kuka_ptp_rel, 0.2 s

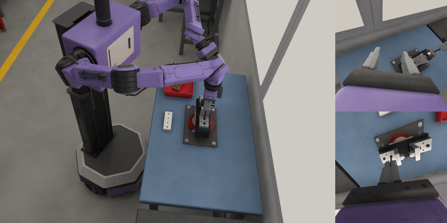R joints 114 8 66 66 -30 -99 65, 571 -18 1062, 0 0 -100, -29 96 0, 4. L joints 107 74 76 135 30 65 47, 532 204 1085, 80 -18 -58, -21 -98 0, 60. Torso joints 773. Base. Camera 761 -841 1980, -26 59 -76, 87 48 7

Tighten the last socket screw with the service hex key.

R: PTP_REL {A1 2.22, A2 -1.46, A3 -4.01, A4 -0.32, A5 3.39, A6 2.58, A7 18.92}
R: GRIP(0.4)
L: PTP_REL {A1 -0.06, A2 0.01, A3 -0.03, A4 -0.02, A5 -0.05, A6 -0.07, A7 0.04}
